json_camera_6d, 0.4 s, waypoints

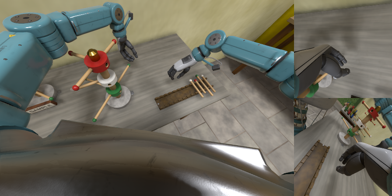R 162 -118 549, -6 40 92, -99 12 -11, 18, tips 15 30 124, 21 64 125, 4 63 125. L -79 -248 595, 65 55 52, 68 -12 -73, 20, tips 15 -29 124, 21 -64 126, 4 -64 125. Base. Head 8 65. Camera 572, 0 -42 -91
{"right": {"position": [0.162, -0.118, 0.549], "rotation": [0.153, 0.911, -0.384, -0.987, 0.118, -0.113], "gripper": 0.018, "thumb": [0.015, 0.030, 0.124], "index": [0.021, 0.064, 0.125], "middle": [0.004, 0.063, 0.125]}, "left": {"position": [-0.079, -0.248, 0.595], "rotation": [0.340, -0.826, 0.449, 0.678, -0.115, -0.726], "gripper": 0.020, "thumb": [0.015, -0.029, 0.124], "index": [0.021, -0.064, 0.126], "middle": [0.004, -0.064, 0.125]}, "base": [0.000, 0.000, 0.000], "head": [0.140, 1.134]}

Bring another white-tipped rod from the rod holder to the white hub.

{"right": {"position": [0.315, -0.090, 0.593], "rotation": [0.398, 0.830, -0.390, -0.912, 0.405, -0.070], "gripper": 0.018, "thumb": [0.015, 0.030, 0.124], "index": [0.021, 0.063, 0.125], "middle": [0.004, 0.063, 0.125]}, "left": {"position": [-0.079, -0.248, 0.595], "rotation": [0.340, -0.826, 0.449, 0.678, -0.115, -0.726], "gripper": 0.020, "thumb": [0.015, -0.029, 0.124], "index": [0.021, -0.064, 0.125], "middle": [0.003, -0.064, 0.125]}, "base": [0.000, 0.000, 0.000], "head": [0.139, 1.134]}
